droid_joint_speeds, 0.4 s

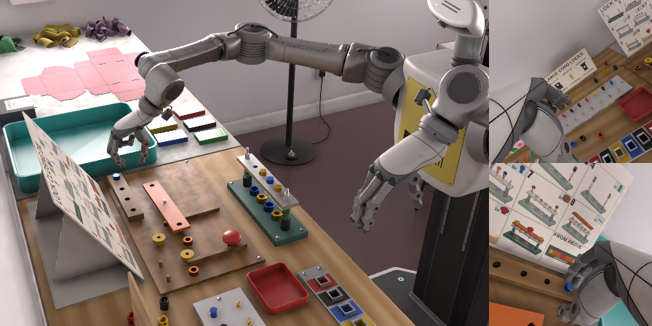R joints 81 63 -74 64 -105 61 -141, 793 -369 86, -1 0 -100, 96 -27 -1, 35, tips 14 25 134, 25 76 135, 7 76 135, -11 44 71. L joints 76 93 -38 134 90 -87 63, 518 318 297, 0 0 -100, -100 0 0, 104, tips 9 10 133, 25 -112 135, 7 -113 135, -11 -113 131. Torso joints 572. Base. Camera 1088 926 882, -37 -76 -53, -90 44 0

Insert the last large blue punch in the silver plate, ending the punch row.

[-0.08, -0.21, 0.06, -0.58, 0.13, -0.16, -0.44, 0.67, 0.000, 0.000, 0.000, 0.000, 0.000, 0.000, 0.000, 0.000, 0.000, 0.000, 0.000, 0.000, 0.00, 0.00, 0.00, 0.00, 0.00, 0.00, 0.00, 0.00, 0.000, 0.000, 0.000, 0.000, 0.000, 0.000, 0.000, 0.000, 0.000, 0.000, 0.000, 0.000, 0.000, 0.000, 0.000, 0.000]
